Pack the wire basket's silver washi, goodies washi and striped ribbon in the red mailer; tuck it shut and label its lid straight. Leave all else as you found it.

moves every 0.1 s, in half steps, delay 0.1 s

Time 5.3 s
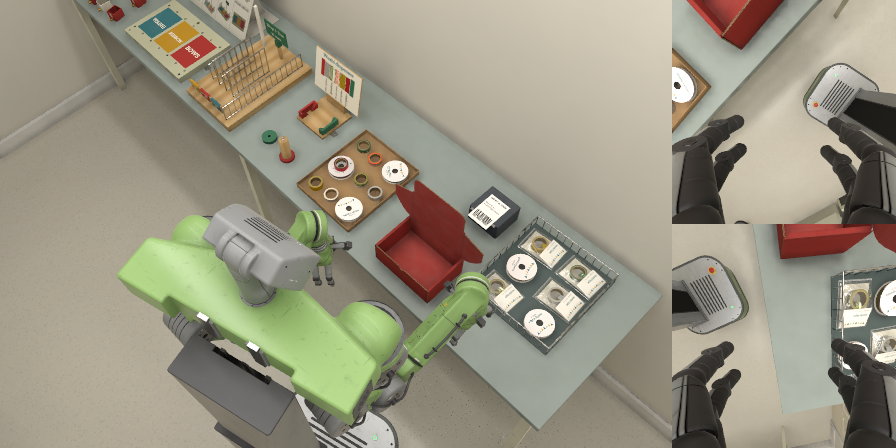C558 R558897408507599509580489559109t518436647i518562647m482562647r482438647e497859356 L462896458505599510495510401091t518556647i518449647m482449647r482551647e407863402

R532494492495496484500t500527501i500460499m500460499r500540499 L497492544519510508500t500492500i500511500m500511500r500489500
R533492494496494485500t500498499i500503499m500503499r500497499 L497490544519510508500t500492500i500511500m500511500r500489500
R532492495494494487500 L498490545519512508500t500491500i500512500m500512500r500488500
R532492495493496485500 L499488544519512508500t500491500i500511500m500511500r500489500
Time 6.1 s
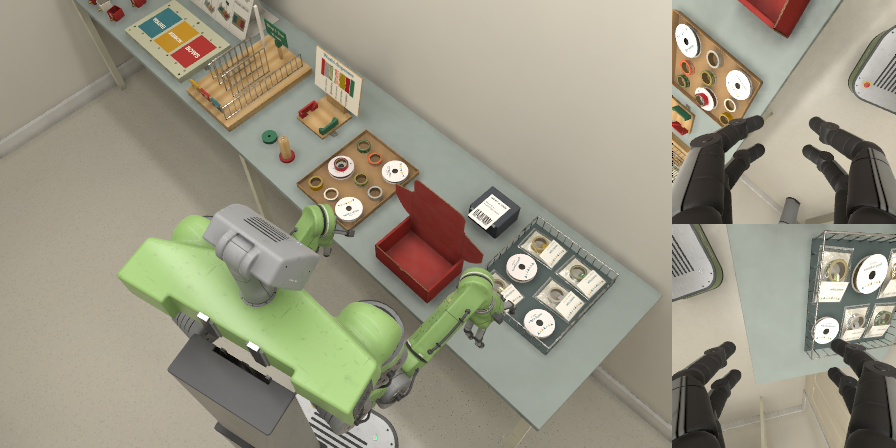C558 R575894406529596502571477567106t518438647i518561647m482561647r482439647e500860358 L461892480497592538476536410045t518533647i518472647m482472647r482528647e412865407

R530488496493496485500 L503478542519510508500t500496500i500499500m500499500r500501500
R530486496495496484500 L501480540518510509500
R530484496496494485500 L501480540518512509500e510498510
R530484496494494487500 L503476539518512509500e509496508
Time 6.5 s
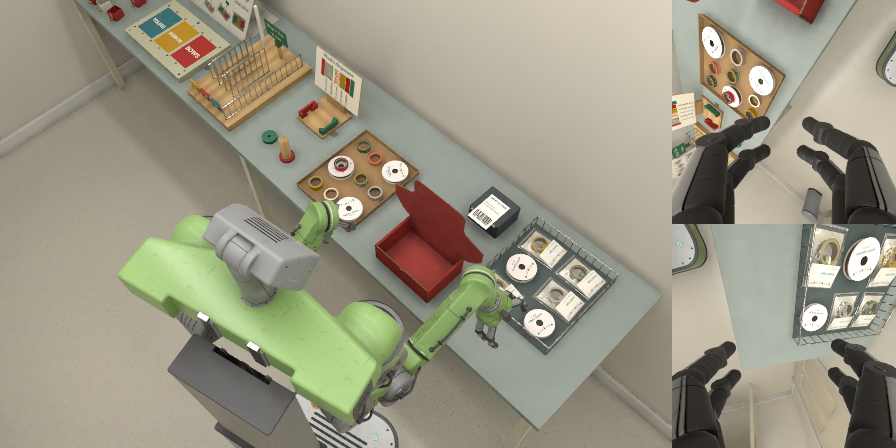C558 R582891405539592500565473571106t518438647i518561647m482561647r482439647e502860360 L462887490494586550466546418040t518528647i518473646m482473646r482527646e415865410

R529484497493496485500 L506474539519510508500e509498508
R529484497493496485500 L506474539519510508500
R529484497494494487500 L504474537518510509500
R529480497496494485500 L506472536518512509500
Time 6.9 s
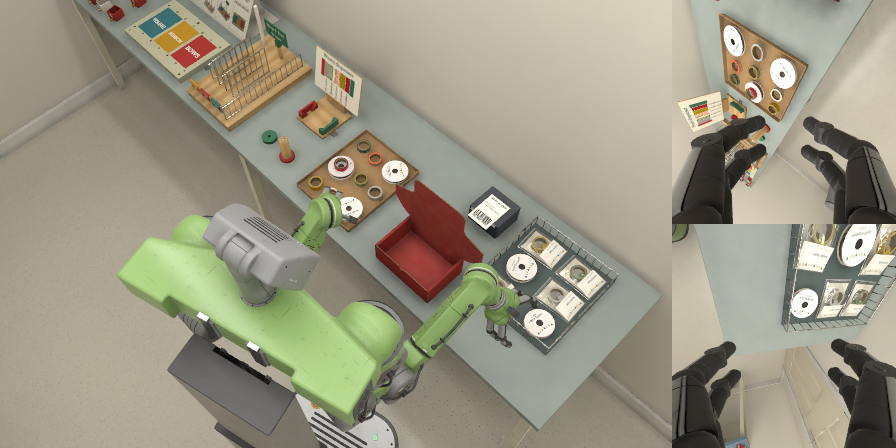C558 R589888405548588497559470575106t518438647i518561647m482561647r482439647e503860361 L463881499493578562456553428042t518529647i518471646m482471646r482529646e417865412

R527480499496494485500 L508470535518512509500
R527480499494494487500 L508470535519510508500
R527480499493496485500 L508470532518510509500
R527478499493496485500 L509468531518512509500
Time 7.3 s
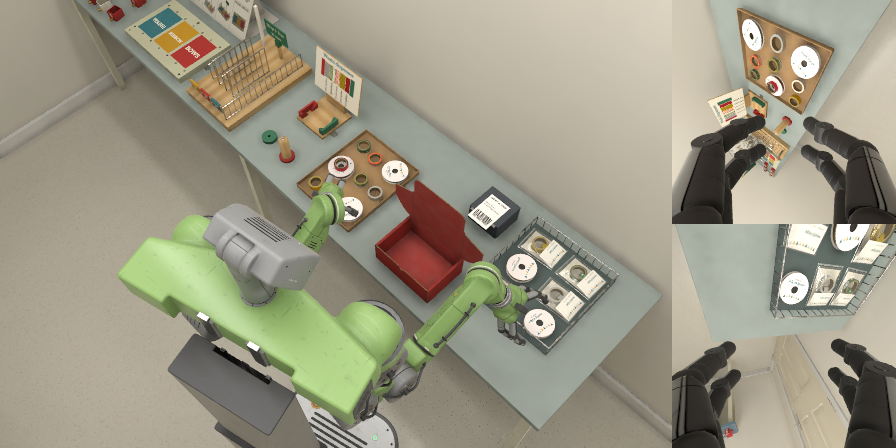C558 R596883405557582495553467578106t518438647i518561647m482561647r482439647e505861362 L466875508494569572447559439042t518529647i518471646m482471646r482529646e420865414

R526478500494494487500 L512466531518512509500
R526478500494494487500 L511468530518510509500
R531470501493492482500e507496505 L502462537520510512500
R541460503490490478500e508494507 L488456548524508514500
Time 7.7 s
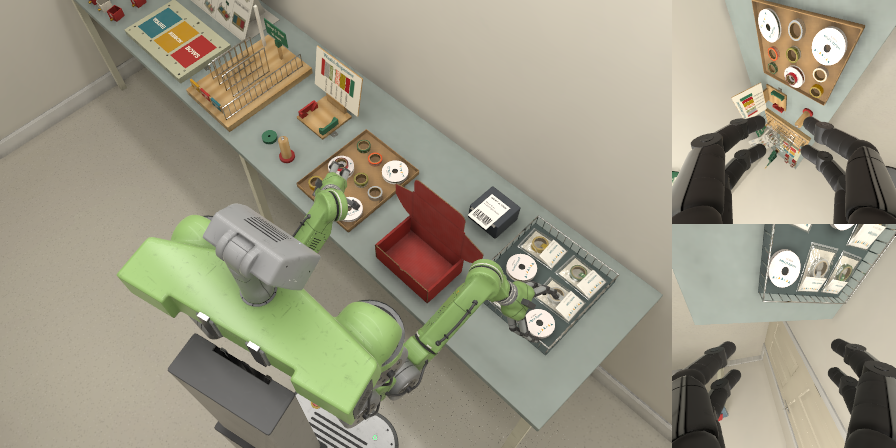C558 R602879405565576495547466582106t518438647i518561647m482561647r482439647e506861363 L468868514495560580439561450042t518529647i518471646m482471646r482529646e421865416

R545454505487490474500 L464456554521502514500
R545448508487488472500 L440464556518494513500
R540448514487486472500 L427468553517490512500
R532450521487486474500 L421470548516490513500
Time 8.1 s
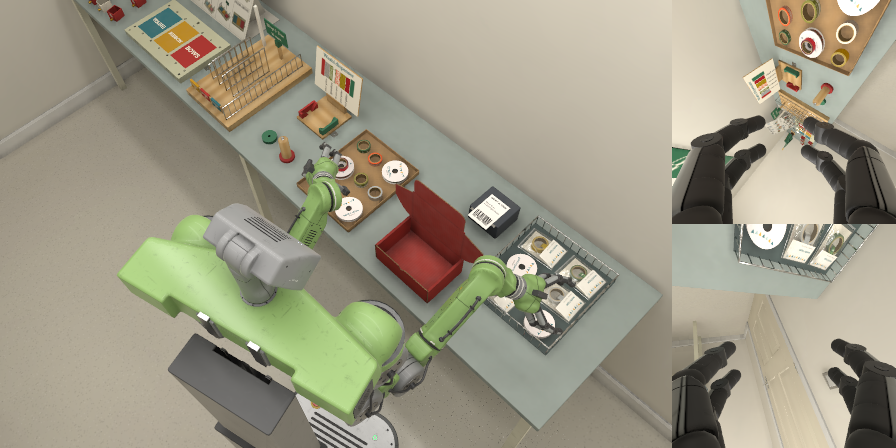C558 R614867407580560495531467589106t518438647i518561647m482561647r482439647e509860365 L457858528487545588432561459042t518529647i518471646m482471646r482529646e421865419

R519450531487484474500 L417470544514490514500
R509454539488482476500 L416468542514490514500
R501458546490480478500 L415468538513490513500
R494460551490478478500 L414468533511490514500
